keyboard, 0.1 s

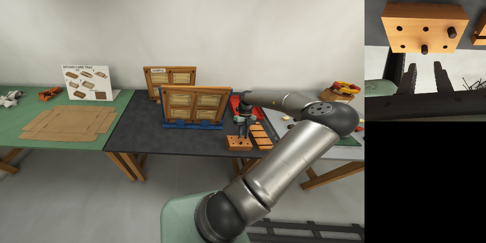R 364 586 435, 6 86 -50, 99 0 13, 29. Base. Head -9 47. Camera 705, 0 73 68, 100 0 0

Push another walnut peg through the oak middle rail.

> d1 f9 s2
